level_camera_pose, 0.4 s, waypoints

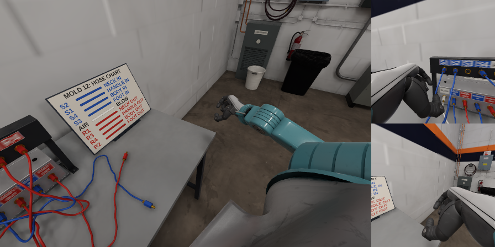R 120 384 496, -61 71 36, 26 -26 93, 16, tips 17 25 106, 17 69 108, 6 43 74. L -588 387 -139, -29 71 64, 96 25 15, 17, tips 17 -25 106, 17 -70 107, 6 -44 74. Base. Head -42 42. Camera 1450, 0 67 74, 100 0 0
R530596374439571536526474593016t500500500i500500500m500500500 L353597215471571564596525515017t500500500i500500500m500500500 B500500500 E500500

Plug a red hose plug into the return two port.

Rt500499500i500501500 L353597215471571564595525515017 B504379385 E501500
